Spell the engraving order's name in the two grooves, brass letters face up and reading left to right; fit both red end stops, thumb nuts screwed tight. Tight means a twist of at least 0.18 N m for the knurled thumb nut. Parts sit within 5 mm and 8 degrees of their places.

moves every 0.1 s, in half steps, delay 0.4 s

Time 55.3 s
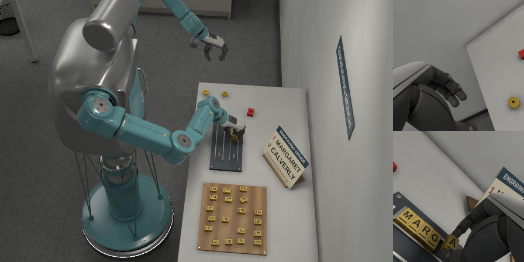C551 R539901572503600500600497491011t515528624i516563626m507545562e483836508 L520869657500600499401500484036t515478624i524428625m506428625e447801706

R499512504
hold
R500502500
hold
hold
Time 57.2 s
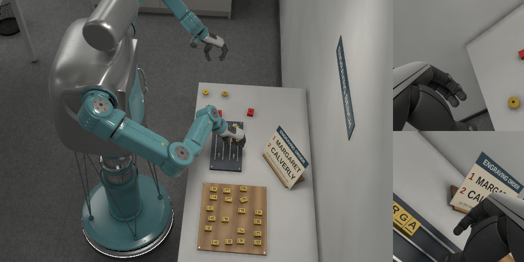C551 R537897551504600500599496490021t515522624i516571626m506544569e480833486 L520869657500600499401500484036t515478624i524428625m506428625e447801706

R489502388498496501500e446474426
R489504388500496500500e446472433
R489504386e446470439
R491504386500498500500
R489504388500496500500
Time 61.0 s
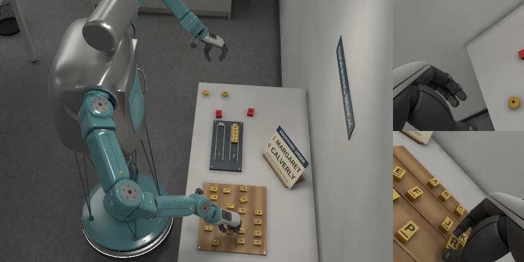C551 R529900467504600500600496498011t515529624i516564625m507544567e445815444 L520868657500600500401500484036t515478624i524428625m506428625e447801706

R510496608
R510496608500502500500e555526550
R510496608500502500500e557524556
R511496607500502500500e554526563
R510498608500502500500e552526570
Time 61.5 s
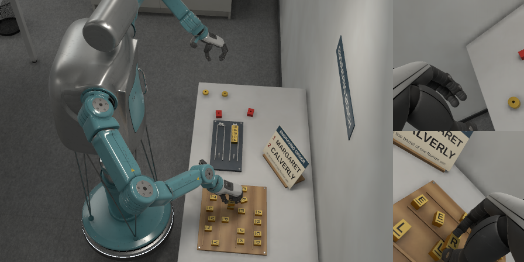C551 R532898499504600500600496496011t515529624i516564625m507545563e459823454 L520868657500600500401500484036t515478624i524428625m506428625e447801706

R510498608500502500500e550524577
R511496607500502500500e546522582
R512496609500502500500e543520587
R510498608500502500500e538516591
R509502606500502500500e530516593
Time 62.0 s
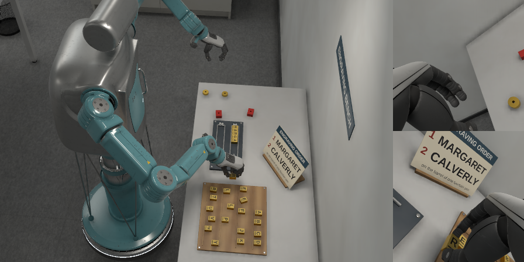C551 R535898529504600500600496493011t515529624i516564625m507545563e473830472 L520868657500600500401500484036t515478624i524428625m506428625e447801706

R509506600e523514591
R507512577e512512576
R505516551e505510553
R501512525
hold
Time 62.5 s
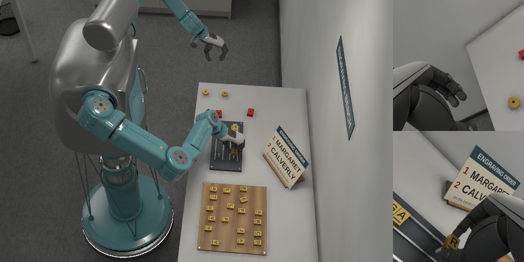C551 R538897558503600500600497491011t515529624i516564625m507545563e482835496 L520869657500600500401500484036t515478624i524428625m506428625e447801706

R500500500
hold
R500502500500502500500
R501510502
R501518502500502500500
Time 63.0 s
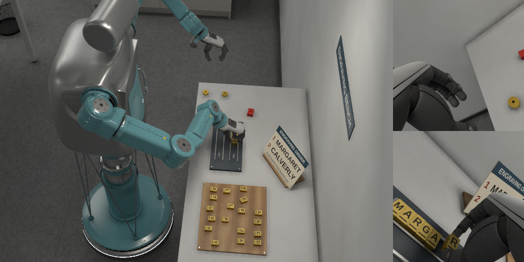C551 R539900567503600499600497492011t515529624i516564625m507545563e483836503 L520869657500600500401500484036t515478624i524428625m506428625e447801706

R503520503
R502516506
R500514506
R499512504
hold
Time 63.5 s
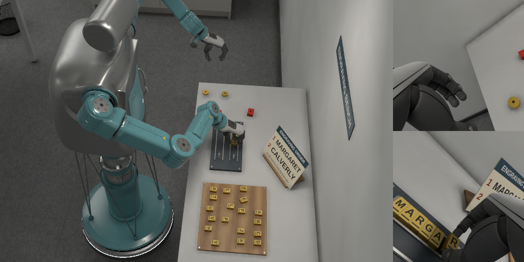C551 R539903567503600499599497490011t515529624i516564625m507545563e483837505 L520869657500600499401500484036t515478624i524428625m506428625e447801706

hold
hold
Rt501506499i501494499
Rt499500500i500499500
Rt500499500i500501500
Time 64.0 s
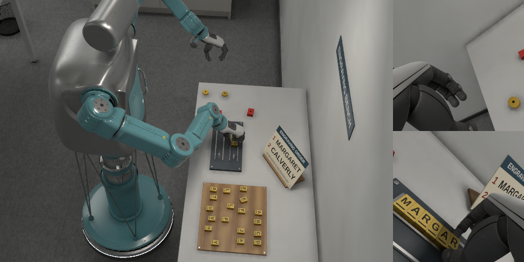C551 R539906568503600499599497490011t515529624i516565625m507545563e482839507 L520869657500600500401500484036t515478624i524428625m506428625e447801706

R501496498t500498500i500501500
R502474491t500498500i500502500
R502454479t500498500i500503500
R506458444t500497500i500504500m500499503e505474440
R512476407500502500500t500497500m500500506e494474416
R513492390i500502500m500499507e483480409
R512500386500502500500m500500506e476484413
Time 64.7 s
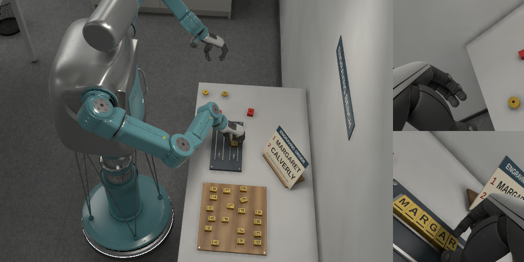C551 R539903568503600499599497490015t515526624i515567626m507545563e482838505 L520869657500600499401500484036t515478624i524428625m506428625e447801706

R512504386500504500500m500500505e471486419
R512506386e467486426
R512510388500502500500e467484433
R512512394500502500500
R509518420
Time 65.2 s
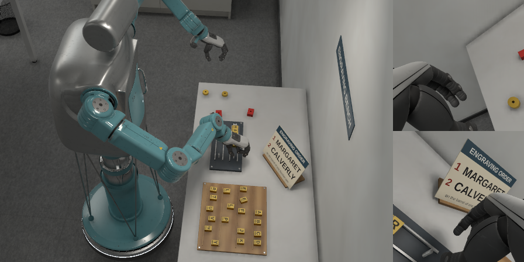C551 R542897541504600499599496489019t515523624i515571626m507544571e478831481 L520869657500600499401500484036t515478624i524428625m506428625e447801706

R505522448500502500500
R503516474
hold
Rm499500501
hold
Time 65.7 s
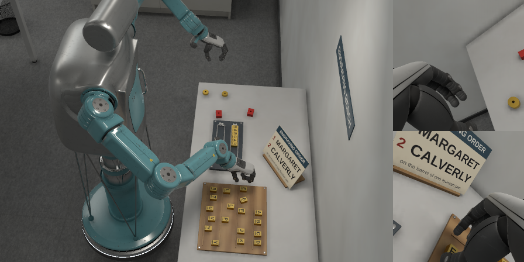C551 R545900517504600500599496487020t515523624i515571626m507544574e471829469 L520869657500600499401500484036t515478624i524428625m506428625e447801706

R500502500
R501510502
R501518502t500502500i499497500
R501520502t500505500i499494500
R500516500i500494500
R500508500t500504500i500493500
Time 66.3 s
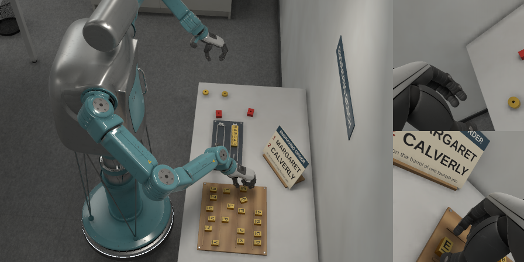C551 R545903513504600500599496486020t515523624i516571626m506544574e470830468 L520869657500600499401500484036t515478624i524428625m506428625e447801706

Rt500504500i500493500
R500502500t500502500i500496499
Rt501507498i502492497m500500498
Rt501512496i502488495m500500497
Rt501513496i502488496
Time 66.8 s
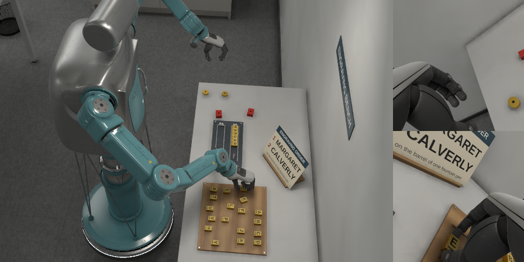C551 R545906514504600500599496486013t515527624i515565626m506544574e470831469 L520869657500600499401500484036t515478624i524428625m506428625e447801706

Rt501514497i501488497m500500497
Rt501513497m500500497
R501490502m500500497
R500472506i502487496m500500497
R497460530e513482502
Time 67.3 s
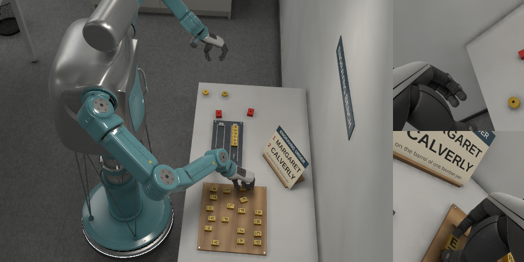C551 R545906514504600500599496486011t515528624i515563625m506544571e470832469 L520869657500600499401500484036t515478624i524428625m506428625e447801706

R492462565500498500500m500500497
R488474593
R487484604501498502500m500500497
R484492607500496500500e532512564
R484494607m500501497e531510570
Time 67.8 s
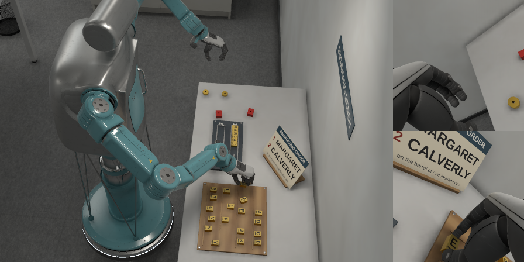C551 R544900520504600500599496487011t515528624i515563625m506544567e473829470 L520868657500600500401500484036t515478624i524428625m506428625e447801706

R486494607500496500500
R487498602
R488506585500498500500
R493516559
R497518530
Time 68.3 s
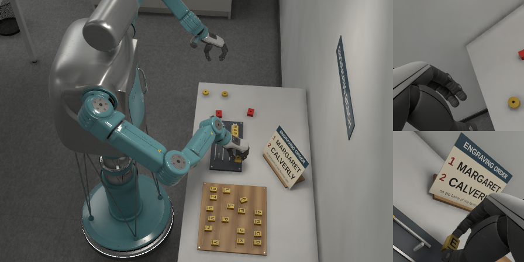C551 R540897549504600500599496489012t515528624i515563625m506545563e481833488 L520869657500600500401500484036t515478624i524428625m506428625e447801706

R497510511
hold
hold
hold
R502510499
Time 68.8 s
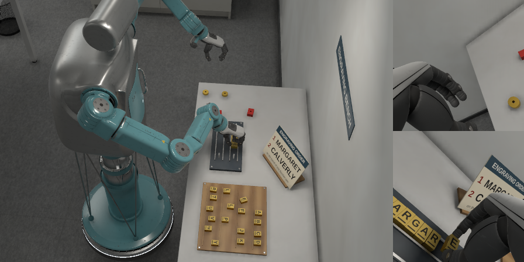C551 R538900563503600500599497490012t515528624i515563625m506545562e482836500 L520869657500600500401500484036t515478624i524428625m506428625e447801706

R504520499
R503522503e500502508
R500518506
R500514506
R499512504
hold
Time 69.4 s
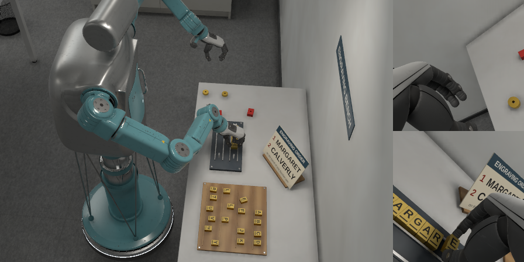C551 R539903563504600500599496490012t515528624i515563625m506545562e482837501 L520869657500600500401500484036t515478624i524428625m506428625e447801706

hold
R500502500
hold
Rt501510498i501491498
Rt500503499i500497499
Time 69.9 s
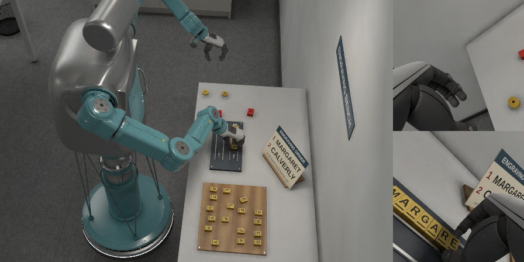C551 R539905564504600500599496490012t515527624i515563625m506545562e482838502 L520869657500600499401500484036t515478624i524428625m506428625e447801706

R500500500t500499500i500501500
Rt500499500i500501500
R500496500t500498500i500501500
R499474496t500498500i500502500
R496452487t500495500i500506500m500500502
R484458453t500497500
R469476419m500498507e484482413
R462492401t501500500m500498508e470484400
R460500395m500499508e460488401
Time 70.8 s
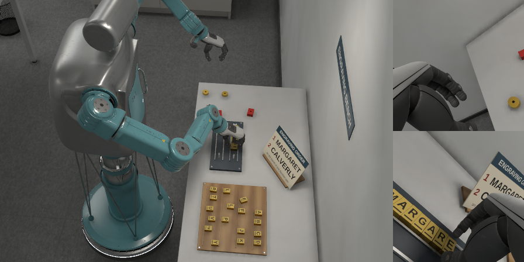C551 R538902563504600500599496490016t514525624i515566626m506545562e482837501 L520869657500600499401500484036t515478624i524428625m506428625e447801706

R460506395501502502500e451488406
R461506397501504502500e446484412
R460506395m500500502e442480417
R460508395500502500500e437476421
R461508397e435474430
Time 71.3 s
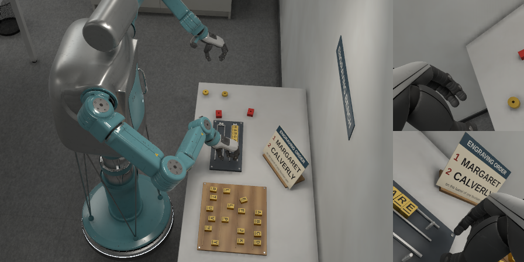C551 R529898537504600500599496490020t515522624i515572626m506543573e473833474 L520869657500600499401500484036t515478624i524428625m506428625e447801706

R463510405498502501500e436474440
R472516427
R482520453500502500500
R491516478
hold
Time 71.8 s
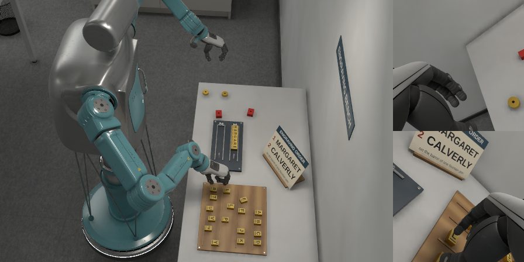C551 R519899512504600500599496488020t515522624i515572626m506543574e460827457 L520869657500600499401500484036t515478624i524428625m506428625e447801706

hold
R500500500
R500502500
R500510500
R499518502t500502500i500496499
R499518502t500504500i500493499
R500514500t500504500i500494500
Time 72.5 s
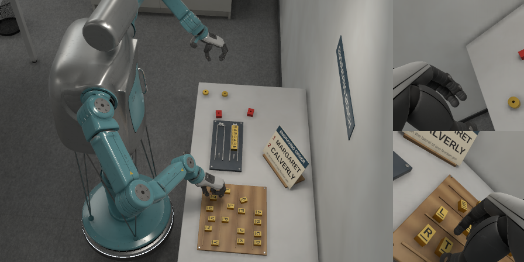C551 R516902504504600500599496487020t515522624i515572626m506543574e452825451 L520869657500600499401500484036t515478624i524428625m506428625e447801706

R500508500t500504500
R500504500t500504500i500496500
Ri500499500
Rt500501500i500497499
Rt500506498i501492498m500501498
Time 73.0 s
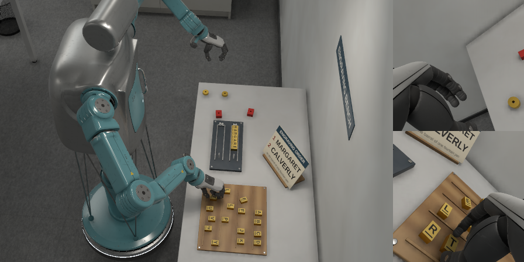C551 R516906504504600500599496487014t515526624i515566625m506543574e452827452 L520869657500600499401500484036t515478624i524428625m506428625e447801706

Rt501511497i502487496m500500497
R500498500t501512497m500500497
R501482504t501512497i502487496m500500497
R506464513m500500497
R518460540500498500500m500500497
R530468572t501513497i502488497m500500497e555506536
R537480589e569514555
R539488595498498501500m500500497e568520565
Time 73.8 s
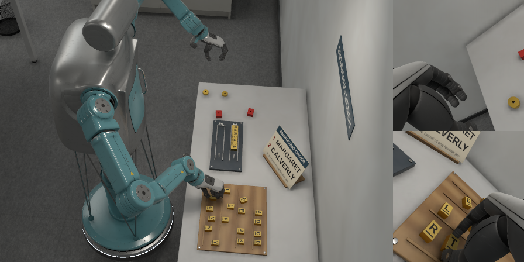C551 R516904504504600500599496487011t515528624i516563625m506544570e452826452 L520869657500600500401500484036t515478624i524428625m506428625e447801706

R540492597500498500500e562522573
R540494597500498500500i501488496m500500497e557520577
R540494597e554516582
R540496597500498500500e548512584
R539496595m500501499e541510586
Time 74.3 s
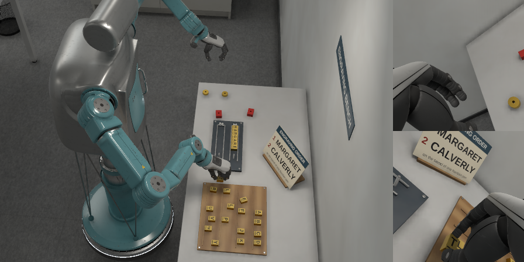C551 R524898525503600499599497489011t515528624i516564625m506544566e468830466 L520869657500600500401500484036t515478624i524428625m506428625e447801706

R535500588502498499500e533508582
R525512563
R515522537499498498500
R507516517
hold
